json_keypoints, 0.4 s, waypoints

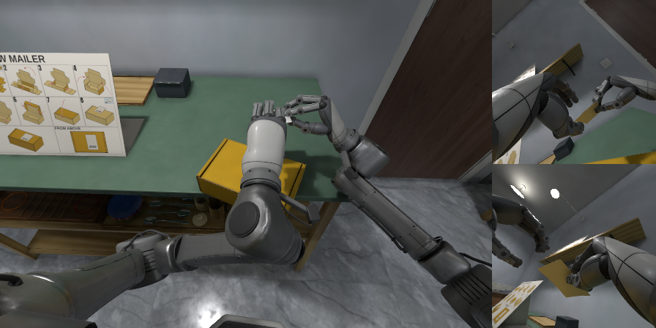R 603 -33 204, 18 97 -15, 27 10 96, 0, tips 17 43 134, 24 54 136, 7 54 135, -11 53 132. L 511 0 227, 84 3 -54, -54 -1 -84, 42, tips 14 -22 134, 25 -80 135, 6 -80 135, -12 -81 131. Base. Camera 132 8 560, 64 8 -76, 12 -99 0
{"right": {"points": [581.7, -149.5, 221.5, 600.6, -33.8, 194.1, 606.0, -31.9, 213.3], "thumb": [17.3, 43.2, 134.3], "index": [24.2, 54.1, 135.7], "middle": [6.6, 53.8, 135.0], "ring": [-11.0, 52.9, 132.0]}, "left": {"points": [409.6, -3.5, 291.9, 493.7, -0.4, 201.0, 527.3, 0.5, 253.3], "thumb": [13.8, -21.6, 133.9], "index": [24.9, -80.1, 135.2], "middle": [6.1, -79.8, 135.4], "ring": [-11.6, -81.3, 130.9]}, "base": [0.0, 0.0, 0.000]}

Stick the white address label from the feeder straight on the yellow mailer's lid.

{"right": {"points": [580.3, -148.4, 221.8, 599.4, -32.8, 194.3, 604.9, -30.9, 213.4], "thumb": [21.1, 69.0, 123.5], "index": [20.9, 39.1, 129.4], "middle": [6.0, 47.5, 131.5], "ring": [-11.0, 49.5, 130.0]}, "left": {"points": [411.4, -11.8, 294.0, 494.7, -7.3, 202.3, 528.7, -5.9, 254.4], "thumb": [13.8, -21.9, 133.9], "index": [24.8, -79.5, 135.2], "middle": [6.1, -79.5, 135.4]}}
